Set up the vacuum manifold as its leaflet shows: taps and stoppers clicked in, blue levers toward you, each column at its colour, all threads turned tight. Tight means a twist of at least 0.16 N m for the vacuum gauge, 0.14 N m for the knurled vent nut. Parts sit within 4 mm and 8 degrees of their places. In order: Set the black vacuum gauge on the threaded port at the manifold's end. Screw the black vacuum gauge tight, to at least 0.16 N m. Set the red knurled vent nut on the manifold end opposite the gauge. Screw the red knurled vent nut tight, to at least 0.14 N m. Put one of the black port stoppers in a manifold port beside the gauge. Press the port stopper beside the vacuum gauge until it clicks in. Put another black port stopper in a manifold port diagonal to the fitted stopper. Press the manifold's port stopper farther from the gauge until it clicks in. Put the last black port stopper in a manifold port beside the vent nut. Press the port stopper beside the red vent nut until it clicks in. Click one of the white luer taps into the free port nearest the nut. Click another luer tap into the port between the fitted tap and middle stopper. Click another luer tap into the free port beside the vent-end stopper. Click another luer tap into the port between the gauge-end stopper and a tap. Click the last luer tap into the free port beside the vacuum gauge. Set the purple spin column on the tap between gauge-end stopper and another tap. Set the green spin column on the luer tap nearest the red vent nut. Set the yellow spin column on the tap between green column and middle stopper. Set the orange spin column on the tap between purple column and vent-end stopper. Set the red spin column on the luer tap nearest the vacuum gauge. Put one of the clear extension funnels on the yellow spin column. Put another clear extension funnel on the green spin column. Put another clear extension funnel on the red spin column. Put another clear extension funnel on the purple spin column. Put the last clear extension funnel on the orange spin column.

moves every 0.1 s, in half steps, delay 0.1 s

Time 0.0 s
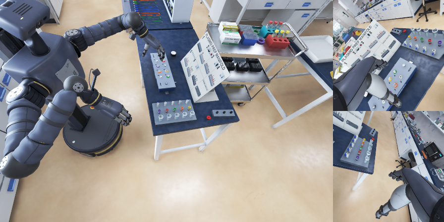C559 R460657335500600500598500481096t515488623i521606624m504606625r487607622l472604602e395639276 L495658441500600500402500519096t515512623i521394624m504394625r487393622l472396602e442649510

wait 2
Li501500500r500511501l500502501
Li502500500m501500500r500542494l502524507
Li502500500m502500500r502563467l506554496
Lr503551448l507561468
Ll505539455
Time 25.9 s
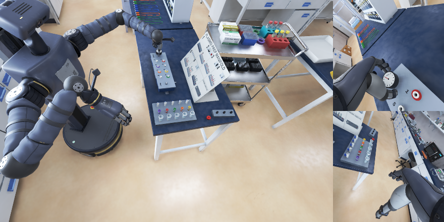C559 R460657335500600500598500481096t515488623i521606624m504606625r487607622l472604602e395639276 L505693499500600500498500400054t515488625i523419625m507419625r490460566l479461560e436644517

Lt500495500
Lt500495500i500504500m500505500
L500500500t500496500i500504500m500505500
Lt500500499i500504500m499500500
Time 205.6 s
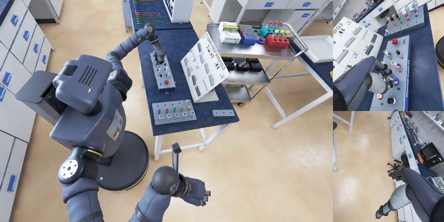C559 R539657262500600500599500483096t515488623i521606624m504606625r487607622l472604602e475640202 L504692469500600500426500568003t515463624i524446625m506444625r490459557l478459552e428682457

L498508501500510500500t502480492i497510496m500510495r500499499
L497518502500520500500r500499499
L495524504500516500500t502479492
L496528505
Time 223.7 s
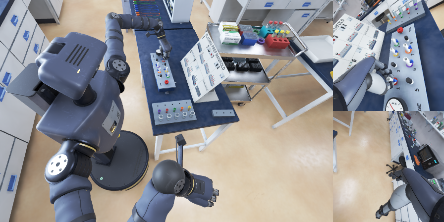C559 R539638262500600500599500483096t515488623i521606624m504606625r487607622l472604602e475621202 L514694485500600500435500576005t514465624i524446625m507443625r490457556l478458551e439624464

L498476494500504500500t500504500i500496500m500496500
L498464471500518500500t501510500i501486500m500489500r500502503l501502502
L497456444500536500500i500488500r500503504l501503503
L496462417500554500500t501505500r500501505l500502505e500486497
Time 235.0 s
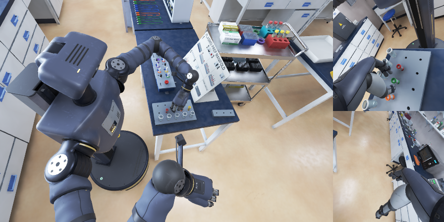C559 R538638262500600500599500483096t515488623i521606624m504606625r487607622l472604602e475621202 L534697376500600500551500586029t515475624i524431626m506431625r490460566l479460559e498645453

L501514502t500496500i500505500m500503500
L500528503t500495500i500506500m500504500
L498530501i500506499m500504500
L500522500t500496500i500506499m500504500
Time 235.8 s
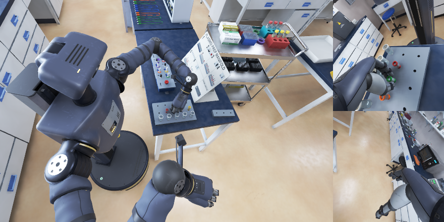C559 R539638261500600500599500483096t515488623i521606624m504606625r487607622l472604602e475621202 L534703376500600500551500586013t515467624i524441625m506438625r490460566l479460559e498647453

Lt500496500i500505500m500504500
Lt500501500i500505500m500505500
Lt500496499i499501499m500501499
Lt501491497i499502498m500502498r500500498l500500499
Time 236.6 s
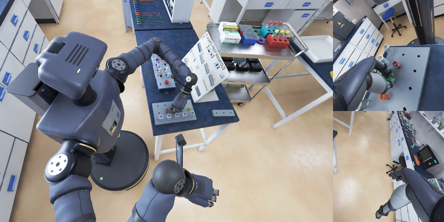C559 R539638262500600500599500483096t515488623i521606624m504606625r487607622l472604602e475621202 L534702376500600500551500586005t515463624i524444625m506442625r490460563l479460557e498647453

L494446535500484500500l500500498
L489444564500474500500r500500497l500500498
L488446585500464500500
L483454596500458500500r500499497l500499498
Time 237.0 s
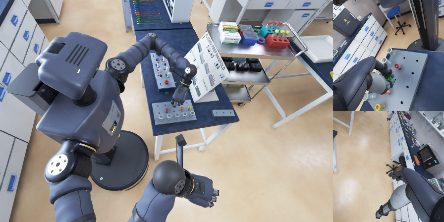C559 R539638261500600500599500483096t515488623i521606624m504606625r487607622l472604602e475621202 L533691386500600500538500593004t515463624i524445625m506442625r491460560l479460554e484640461

L483460599500456500500
L484464601501456502500
L485468602501456502500r499499499l500499498e401478516
L485472602500454500500
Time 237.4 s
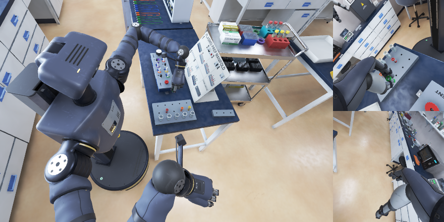C559 R538638262500600500599500483096t515488623i521606624m504606625r487607622l472604602e475621202 L530683405500600500510500600004t514463624i524445625m506442625r491459557l479459553e466634466

L487476604500454500500
L485480605501454502500t502491497r500499499
L484486603500456500500
L485498592500460500500
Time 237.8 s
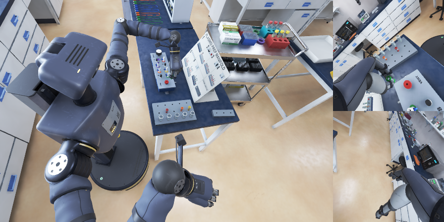C559 R538638262500600500599500483096t515488623i521606624m504606625r487607622l472604602e475621202 L526677430500600500471500596004t515463624i524445625m506442625r490458556l478458551e443629465

L489508577500466500500
L494514548501478502500
L498518524503490500500
L499512508
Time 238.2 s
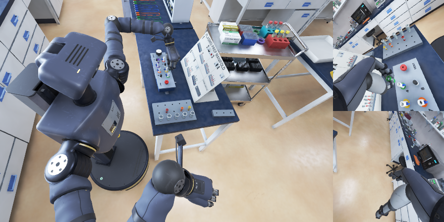C559 R538638262500600500599500483096t515488623i521606624m504606625r487607622l472604602e475621202 L524678444500600499452501588004t515463624i524445625m506442625r490458556l478458551e437628464

L500504503500498500500
hold
L500500500500500500500
L499500498
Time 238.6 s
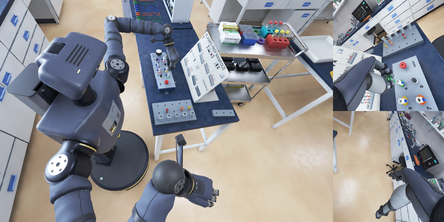C559 R538638262500600500599500483096t515488623i521606624m504606625r487607622l472604602e475621202 L523680445500600500451500587004t515463624i524445625m506442625r490458556l478458551e437628464

L496508495
L495516494
L496518495
L499518498
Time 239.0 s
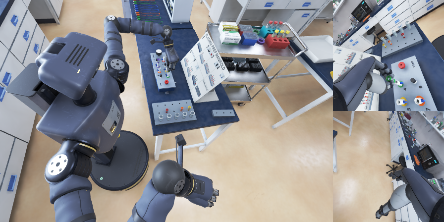C559 R538638262500600500599500483096t515488623i521606624m504606625r487607622l472604602e475621202 L523683444500600500451500587004t515463624i524445625m506442625r490458556l478458551e436628464

L500520503
L499522506
L500514503
hold
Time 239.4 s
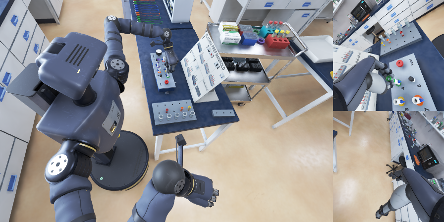C559 R539638262500600500599500483096t515488623i521606624m504606625r487607622l472604602e475621202 L523686445500600500451500587004t515463624i524445625m506442625r490458556l478458551e436628464

L500502500
hold
Lt501493498i498505498m500503499
L501500502t500498500i499502500m500501500
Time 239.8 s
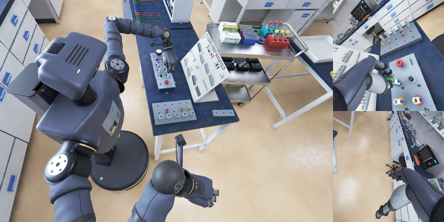C559 R538638261500600500599500483096t515488623i521606624m504606625r487607622l472604602e475621202 L523686445500600500451500587004t515463624i524445625m506442624r490458556l478458551e436628464

Lt500501500i500499500m500499500
L501500502t500502500i501498500m500498500
L501498502t500503500i500497500m500496500
L501488502t500504500i500496500m500495500
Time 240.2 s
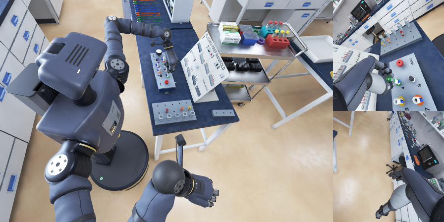C559 R538638262500600500599500483096t515488623i521606624m504606625r487607622l472604602e475621202 L523686445500600500451500587008t514466624i524444626m506441625r490458556l478458551e437628464

L502476496t500509500i500488500m500491500r500500503l500501504
L510464477500496500500i500489500r500501504l500501503
L523458454500490500500t501505500r500500505l501502506
L539468429500484500500t501502500r500500504l500500503
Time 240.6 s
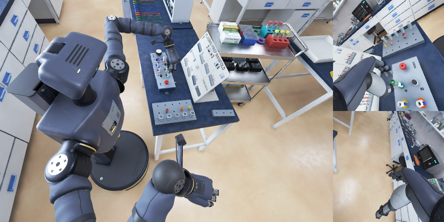C559 R538638262500600500599500483096t515488623i521606624m504606625r487607622l472604602e475621202 L526679440500600500448500585028t514474624i524432626m506431625r490458560l478460555e438627464

L550484411500478500500r500500504l500500503
L554500403500476500500r500500502l500500502
L553508401499478498500r500500502
L553516401499478498500
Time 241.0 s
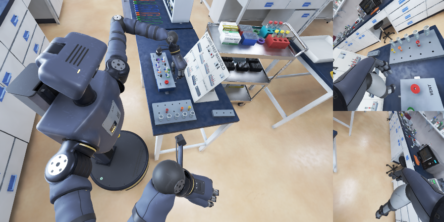C559 R539638261500600500599500483096t515488623i521606624m504606625r487607622l472604602e475621202 L535678423499600500436499577029t515475624i524431626m506431625r490458563l478460558e445627466

L552520404500476500500r500501501l500500501
L552526404500476500500r500501501
L552530404499478498500
L551536405499478498500r500501501l501501501
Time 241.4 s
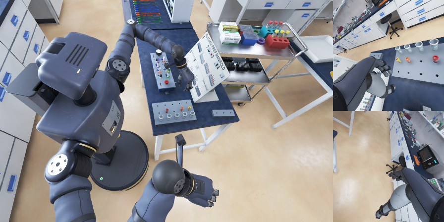C559 R539638262500600500599500483096t515488623i521606624m504606625r487607622l472604602e475621202 L548684400500600500423499564029t515475624i524431626m506431625r490459565l478460559e468634465

L547540411499478498500
L541542423500480500500
L534544439500484500500e571532471
L522538463e543518480
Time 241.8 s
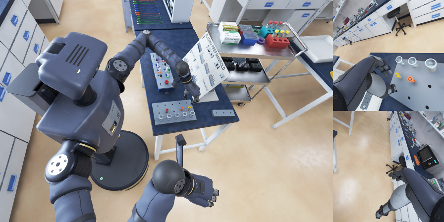C559 R539638261500600500599500483096t515488623i521606624m504606625r487607622l472604602e475621202 L558693383499600500415499553029t515475624i524431626m506431625r490460566l479461560e487644459

L509526483500496497500
L501514494
hold
hold
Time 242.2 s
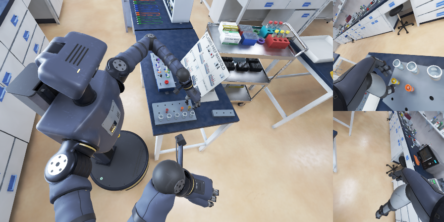C559 R538638262500600500599500483096t515488623i521606624m504606625r487607622l472604602e475621202 L559696381500600500414500551029t515475624i524431626m506431625r490460566l479461560e490645458

hold
L498514501t500496500i500506499m500504500
L497528500
L498532501t500496500i500506500m500504501
L500526500t500496500i500504500m500504500
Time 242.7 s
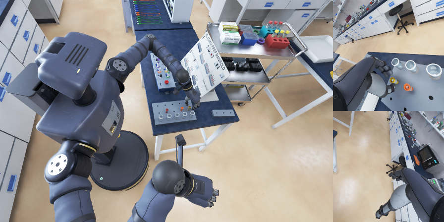C559 R538638261500600500599500483096t515488623i521606624m504606625r487607622l472604602e475621202 L559699381500600500414500551022t515472624i524435625m506434625r490460566l479461560e490646458

L500516500i500504500m500504500
Lt500497500i499505500m500505500
L500502500t500496500m500504500
Li500505500m500505500
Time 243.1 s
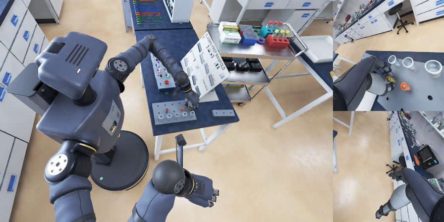C559 R539638261500600500599500483096t515488623i521606624m504606625r487607622l472604602e475621202 L559703381500600500414500551012t515468624i524441625m506440625r490460566l479461560e490647458

Lt500496500i500505500m500505500
Lt500501500i500505500m500505500
Lt500498499i500501499m500501499
Lt500493498i499502499m500502498r500500499l500500499
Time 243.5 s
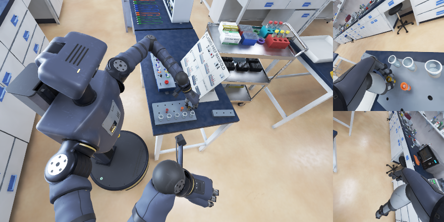C559 R539638261500600500599500483096t515488623i521606624m504606625r487607622l472604602e475621202 L559703381500600500414500551008t515467625i524446626m506444626r490460566l479461560e490647458

L500498500t501487497i499502499m500503498r500500497l500500497
L500488500t501487496i499504498m500504498l501500497
L498476501t501489497i499506498m500506498r500500497
L494456512i499507497r500500497l501499497
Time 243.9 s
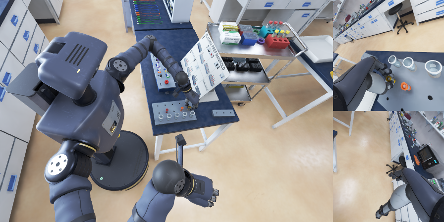C559 R539638262500600500599500483096t515488623i521606624m504606625r487607622l472604602e475621202 L559702381500600500414500551005t515464624i524444625m506443625r490460563l479461557e489646458

L487440525i498507498
L477432548i498506498m499506497r500500497l500500498
L467434568500502500500r500500497l500500498
L459442582498504501500
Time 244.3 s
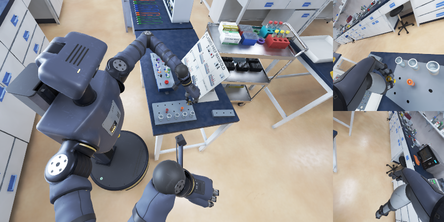C559 R539638261500600500599500483096t515488623i521606624m504606625r487607622l472604602e475621202 L556691387501600500414500551005t515464624i524445625m506443625r490460560l479460554e483642461

L458450586500504503500
L457454589t502489497r499499498l500499498
L457460591500502500500e401468509
L456464594500504500500
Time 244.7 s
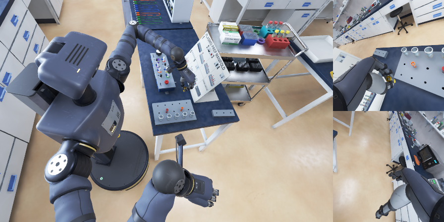C559 R539638262500600500599500483096t515488623i521606624m504606625r487607622l472604602e475621202 L546678407500600500415500553005t515464624i524445625m506444625r490460557l479460552e457630466

L456468594r500498499l500499499
L454474594501504502500
L454478594
L453484597500504500500
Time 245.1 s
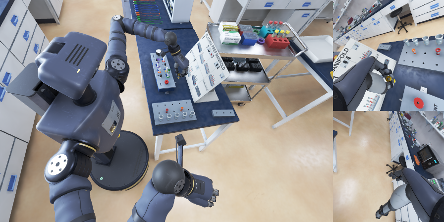C559 R539638262500600500599500483096t515488623i521606624m504606625r487607622l472604602e475621202 L536672427500600500417500555005t515464624i524445625m506444625r490458556l478459551e439626464

L455490598500504500500
L455502598
L455514593501504502500
L465532575
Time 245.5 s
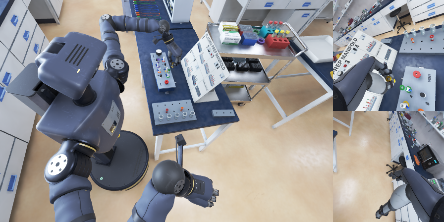C559 R538638262500600500599500483096t515488623i521606624m504606625r487607622l472604602e475621202 L527671446501600500418501557005t515464624i524445625m506444625r490458556l478459551e430626462

L474544555
L486540531
L494528512
L498514501
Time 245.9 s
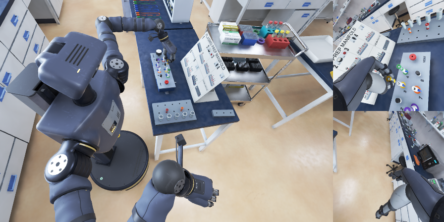C559 R539638262500600500599500483096t515488623i521606624m504606625r487607622l472604602e475621202 L521679458500600500419500558005t515464624i524445625m506444625r490458556l478459551e425628461

hold
hold
L498510497
L496520495
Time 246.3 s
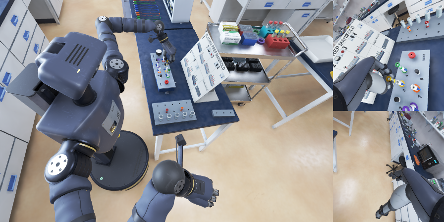C559 R538638261500600500599500483096t515488623i521606624m504606625r487607622l472604602e475621202 L520680458500600500419500558005t515464624i524445625m506444625r490458556l478459551e425628461

L498520497
L499516498
L500520500
L501522502e501512502
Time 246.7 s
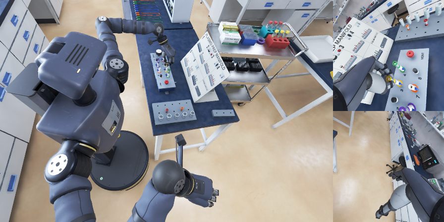C559 R538638262500600500599500483096t515488623i521606624m504606625r487607622l472604602e475621202 L520684458500600500419500558005t515464624i524445625m506444625r490458556l478459551e425628461

L498514501
hold
hold
hold
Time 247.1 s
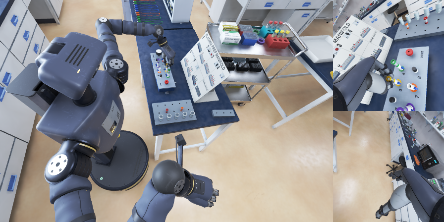C559 R538638261500600500599500483096t515488623i521606624m504606625r487607622l472604602e475621202 L520687458500600500419500558004t515464624i524445625m506444625r490458556l478459551e425630461

L501502502t501495498i499503499m500502499
L501500502t500499500i500500501m500500501
Lt500501500i500498500m500498500
L500500500t500502500i500497500m500497500
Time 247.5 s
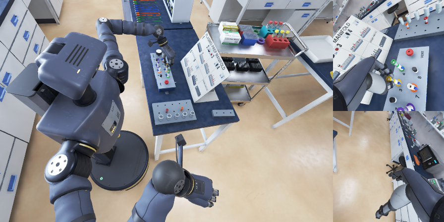C559 R538638261500600500599500483096t515488623i521606624m504606625r487607622l472604602e475621202 L520686458500600500419500558007t515465625i524444626m506443626r490458556l478459551e425630461

L500490500t500504500i500496499m500496499
L502476496500504500500t500508500i500490500m500492500r500501502l500501501
L507462477500520500500t500508500i500489500m500491500r500503503l501502505
L515454451500538500500r500501506l500501504
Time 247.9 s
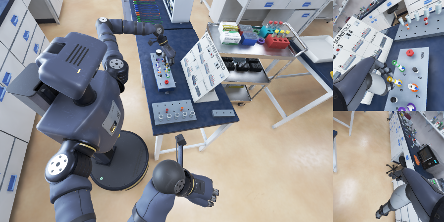C559 R538638262500600500599500483096t515488623i521606624m504606625r487607622l472604602e475621202 L520683457500600500420500560019t515471625i524437625m506437625r490458557l478459551e427630461

L524462423500558500500r500501504l500501503
L532476404500574500500m501499500r500500503l500500502
L536490396498582501500r500500502
L535498395498584501500r500500502l501500502
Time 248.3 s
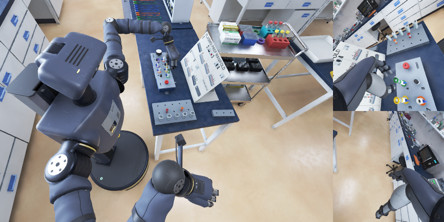C559 R538638262500600500599500483096t515488623i521606624m504606625r487607622l472604602e475621202 L525676443500600501449500586028t515475624i524431626m506432625r490460562l478461555e437631465

L535506395500584500500r500500502
L534510393500584500500r500500502l500500502
L534514393500582500500r500500502l500500502
L533520396498580501500r500500502
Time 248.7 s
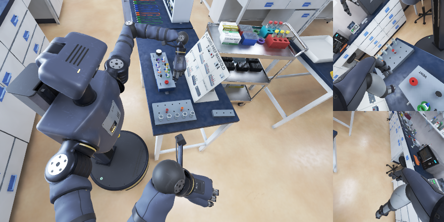C559 R538638262500600500599500483096t515488623i521606624m504606625r487607622l472604602e475621202 L533677420500600500510500600029t515475624i524431626m507432625r490460564l479461558e464635466

L533526396498580501500
L535528398500580500500e636520438
L533534399500578500500e628520424
L530540404500574500500e616520415
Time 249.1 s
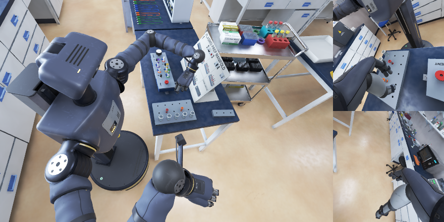C559 R539638262500600500599500483096t515488623i521606624m504606625r487607622l472604602e475621202 L541683395500600500570500571029t515475624i524431626m507432625r490460566l478461559e501641452

L523550419500564500500
L520550437500548497500
L512542463499528498500
L505530486500512500500
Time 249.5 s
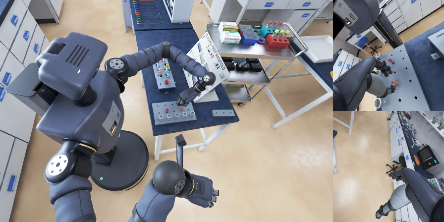C559 R539638261500600500599500483096t515488623i521606624m504606625r487607622l472604602e475621202 L546692380500600500592500538029t515475624i524431626m507432625r490460566l478461559e515645440

L499516498500504500500
hold
L500500500
hold
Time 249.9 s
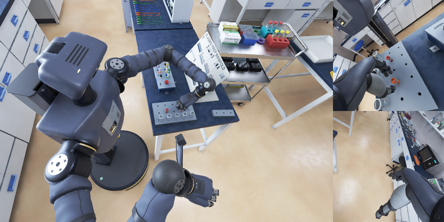C559 R539638262500600500599500483096t515488623i521606624m504606625r487607622l472604602e475621202 L547697379500600500594500533029t515475624i524431626m507432625r490460566l478461559e517647437

hold
hold
L500514500t500495500i500506500m500504500
L500528500
L500530500t500495500i500506500m500504500
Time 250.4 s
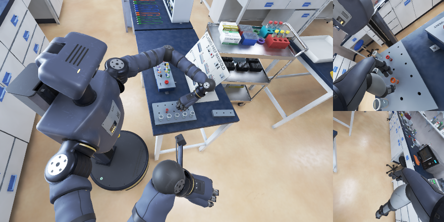C559 R538638262500600500599500483096t515488623i521606624m504606625r487607622l472604602e475621202 L547699379500600500594500533024t515473624i524434626m507434625r490460566l478461559e517647437

L500524500t500495500i500506500m500505500
L498516501t500496500i500506500
L498508501t500496500i500506500m500505500
Lt500495500i500506500m500505500
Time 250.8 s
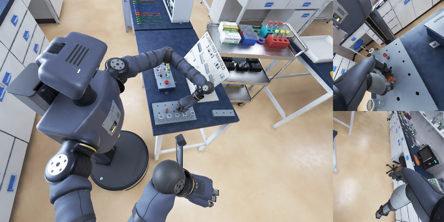C559 R539638262500600500599500483096t515488623i521606624m504606625r487607622l472604602e475621202 L547703379500600500594500533012t515467624i524441626m507439625r490460566l478461559e516649437

Lt500495500i500506500m500505500
Lt500499500i500504500m499500500
Lt501495498i499503498m499501499r500500499
Lt501490497i498504498m500503498r500500497l501500498
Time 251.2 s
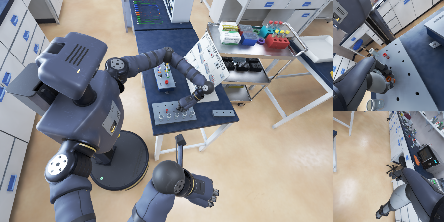C559 R538638261500600500599500483096t515488623i521606624m504606625r487607622l472604602e475621202 L547703379500600500594500533007t515466625i524446626m506442625r490460566l478461559e516649437

Lt502489496m500504498
L500498500t501492497i499504498r500500497l501500497
L500488500t501493498i499505498r500500497
L500476503500498500500r500500497l500500498
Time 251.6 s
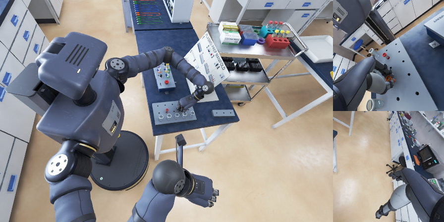C559 R539638262500600500599500483096t515488623i521606624m504606625r487607622l472604602e475621202 L547702379500600500594500533005t515464624i524445626m506442625r490460562l479461556e516649437

L489460519500488500500r500500497l500500498
L481448540500476500500t502492498r500500497l500499498e459468549
L467446566500460500500l500499498
L456450584500448500500i499505498r500499498l500499498
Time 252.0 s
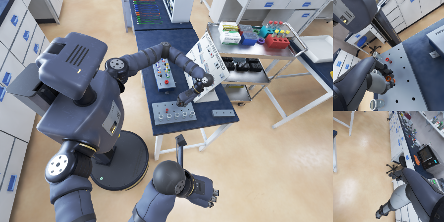C559 R539638261500600500599500483096t515488623i521606624m504606625r487607622l472604602e475621202 L544694384500600500590500545005t515464624i524445626m506442625r490460559l479460554e512645442

L451458593500444500500t502491497r500499498l500499498
L452464595500442500500
L452468595498440501500m500504498r499499499l500499499
L452470595498440501500t502491497i499506498r499499499l500499499
